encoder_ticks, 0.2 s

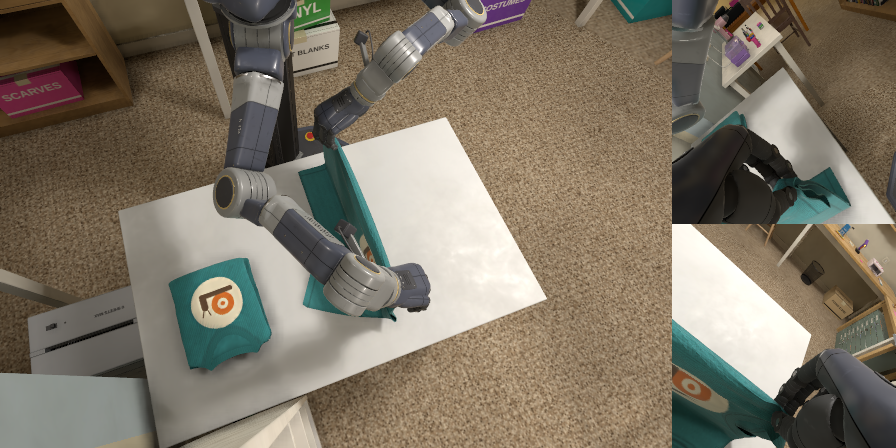R joints 63 67 -47 62 78 -94 -63, 522 -455 172, 3 -7 -100, 64 77 -3, 0, tips 15 43 122, 20 59 125, 4 58 125, -12 54 122, -28 56 109. L joints -15 70 -69 86 89 -76 -35, 231 -208 172, -1 -1 -100, 64 77 -2, 0, tips 15 -44 123, 23 -57 126, 5 -55 125, -13 -51 122, -27 -52 109. Torso joints 568. Base. Camera 478 -675 922, -16 35 -92, 87 50 4
2768,2813,1515,2754,2934,980,1327,0,15,43,122,20,59,125,4,58,125,-12,54,122,-28,56,109,1877,2843,1258,3032,3063,1179,1649,0,15,-44,123,23,-57,126,5,-55,125,-13,-51,122,-27,-52,109,568,0,0,2048

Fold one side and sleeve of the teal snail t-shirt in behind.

2764,2809,1508,2755,2923,984,1329,0,18,68,109,20,44,119,4,50,121,-12,54,122,-27,56,109,1889,2824,1255,3037,3060,1189,1635,0,19,-70,109,20,-39,118,5,-47,121,-12,-50,122,-27,-52,109,568,0,0,2048
